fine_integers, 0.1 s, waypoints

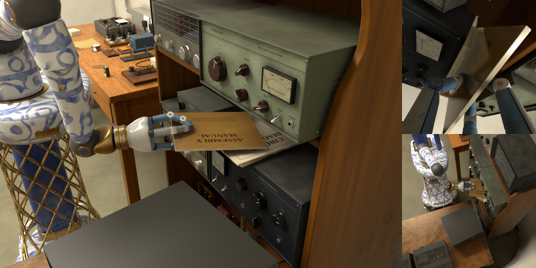R 447 344 176, 36 93 3, 0 -3 100, 1, tips 0 -10 145, 6 6 144, -4 6 145. Camera 1143 2 608, -76 41 -50, 49 87 -3
44683,34364,17577,3787,19939,20556,141,0,-1032,14530,619,613,14374,-365,608,14546

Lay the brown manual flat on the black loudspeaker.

44737,33645,19377,3776,19270,20876,3558,0,1864,12530,-2271,-1341,11557,2736,-1695,11244
